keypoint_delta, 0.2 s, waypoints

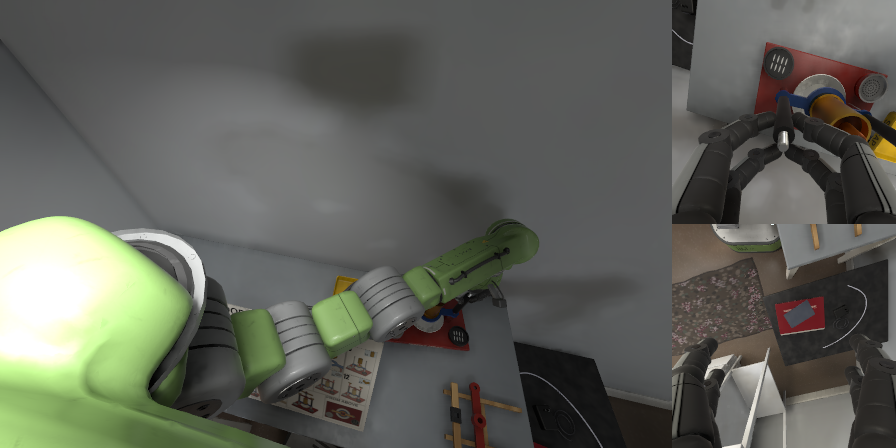R 574 600 -186, 0 100 0, 46 0 89, 126, tips 18 -74 147, 18 74 147, -18 74 147, -18 -74 147. L 355 684 316, 0 100 0, -99 0 -10, 13, tips 18 14 147, 18 -15 147, -18 -9 145, -18 9 145. Base. Head 28 50. Camera 865, 0 77 64, 100 0 0

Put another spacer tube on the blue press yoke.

R500500500500500500500500500i500500500m500500500r500500500 L500513500514500502489500500t500494497i500509497m500503499r500497499 B500500500 E499500
